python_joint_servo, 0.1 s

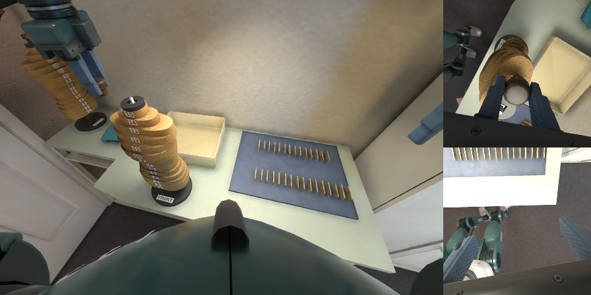R joints 0 106 30 120 -60 106 -141, 301 -358 460, 0 0 -100, 0 -100 0, 110. L joints 124 55 -102 97 111 -104 140, 441 289 459, 1 0 -100, 99 12 1, 32. Torso joints 487. Base. Head 2 48. Camera 108 3 633, 67 2 -74, 4 -100 0
right.servo_j([-0.002, 1.849, 0.521, 2.102, -1.050, 1.847, -2.461])
right.gripper.move(0.110)
left.servo_j([2.164, 0.958, -1.773, 1.689, 1.939, -1.807, 2.436])
left.gripper.move(0.032)
torso.move(0.487)
base.move(0.000, 0.000, 0.000)
head.move(0.037, 0.839)

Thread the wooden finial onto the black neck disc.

right.servo_j([-0.004, 1.850, 0.521, 2.101, -1.051, 1.846, -2.462])
left.servo_j([2.195, 0.914, -1.756, 1.743, 2.004, -1.823, 2.673])
left.gripper.move(0.027)
head.move(0.039, 0.839)
